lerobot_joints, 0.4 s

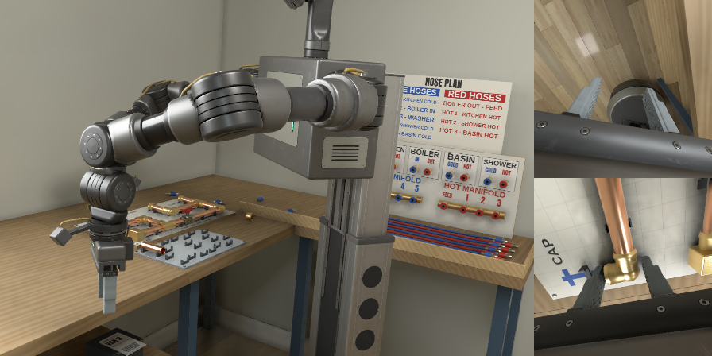R joints 75 51 -102 91 -66 -9 92, 488 -405 15, 0 0 -100, -60 80 0, 51. L joints 91 29 -114 81 -67 5 -36, 580 278 92, 0 0 -100, 2 -100 0, 60. Torso joints 776. Base. Camera 697 1273 542, -38 -90 -20, -92 38 7
{"right_j1.pos": 75.3, "right_j2.pos": 51.2, "right_j3.pos": -102.2, "right_j4.pos": 90.7, "right_j5.pos": -66.4, "right_j6.pos": -9.2, "right_j7.pos": 92.0, "right_grip.pos": 46, "left_j1.pos": 91.5, "left_j2.pos": 29.3, "left_j3.pos": -114.2, "left_j4.pos": 81.4, "left_j5.pos": -66.8, "left_j6.pos": 4.6, "left_j7.pos": -36.0, "left_grip.pos": 55, "t1.pos": 776.1, "forward.pos": 0.0, "left.pos": 0.0, "turn_left.pos": 0.0}

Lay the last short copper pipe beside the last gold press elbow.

{"right_j1.pos": 76.5, "right_j2.pos": 51.8, "right_j3.pos": -101.7, "right_j4.pos": 92.0, "right_j5.pos": -68.0, "right_j6.pos": -8.9, "right_j7.pos": 92.8, "right_grip.pos": 46, "left_j1.pos": 91.5, "left_j2.pos": 29.4, "left_j3.pos": -114.2, "left_j4.pos": 81.4, "left_j5.pos": -66.8, "left_j6.pos": 4.6, "left_j7.pos": -36.0, "left_grip.pos": 55, "t1.pos": 776.1, "forward.pos": 0.0, "left.pos": 0.0, "turn_left.pos": 0.0}
